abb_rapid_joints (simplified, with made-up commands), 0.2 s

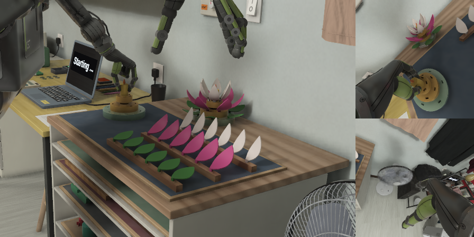R joints 80 79 -43 114 -98 93 -149, 421 -380 387, 0 -1 -100, 100 0 0, 96, tips 15 -12 123, 21 106 124, 4 106 125, -13 107 122, -28 104 102. L joints 30 115 -75 122 27 -22 86, 289 515 107, 0 0 -100, -94 -35 0, 17, tips 15 -28 124, 24 -61 125, 5 -60 125, -10 -43 56, -22 -42 51. Torso joints 455. Base. Camera 334 -1085 493, 9 95 -29, 100 -8 4
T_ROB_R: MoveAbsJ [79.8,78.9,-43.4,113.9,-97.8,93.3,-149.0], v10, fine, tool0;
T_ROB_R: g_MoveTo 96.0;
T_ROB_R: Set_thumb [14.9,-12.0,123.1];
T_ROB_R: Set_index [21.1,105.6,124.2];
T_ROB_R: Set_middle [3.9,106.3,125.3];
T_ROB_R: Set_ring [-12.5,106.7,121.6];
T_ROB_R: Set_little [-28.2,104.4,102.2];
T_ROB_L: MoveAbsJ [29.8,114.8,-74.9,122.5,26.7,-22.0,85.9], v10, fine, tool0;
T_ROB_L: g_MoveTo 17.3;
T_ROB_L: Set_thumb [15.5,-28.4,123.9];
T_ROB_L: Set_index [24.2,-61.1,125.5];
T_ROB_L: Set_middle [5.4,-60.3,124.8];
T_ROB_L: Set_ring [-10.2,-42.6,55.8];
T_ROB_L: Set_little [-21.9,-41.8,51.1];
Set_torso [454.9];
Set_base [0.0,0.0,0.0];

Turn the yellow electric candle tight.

T_ROB_R: MoveAbsJ [79.9,78.7,-43.4,113.9,-97.9,93.4,-148.9], v10, fine, tool0;
T_ROB_L: MoveAbsJ [30.0,114.3,-75.8,122.1,26.1,-21.4,86.0], v20, fine, tool0;
T_ROB_L: g_MoveTo 2.8;
T_ROB_L: Set_thumb [17.8,-58.3,112.1];
T_ROB_L: Set_index [21.2,-44.1,118.4];
T_ROB_L: Set_middle [5.2,-46.5,118.7];
T_ROB_L: Set_ring [-10.3,-42.8,55.6];
T_ROB_L: Set_little [-21.3,-41.0,51.4];
Set_base [-0.1,0.0,0.0];
